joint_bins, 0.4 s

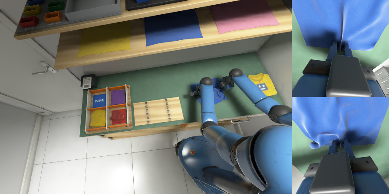R joints -17 22 62 0 -84 -84, 540 -78 14, 1 0 -100, 98 18 0, 24. L joints -13 14 74 0 -88 -67, 505 117 14, 0 0 -100, -98 -17 0, 24. Torso joints 746. Base. Camera 114 458 1044, 39 7 -92, -8 -99 -11

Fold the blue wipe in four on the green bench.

129 129 127 130 127 128 47 128 128 128 128 128 128 49 128 128 128 128
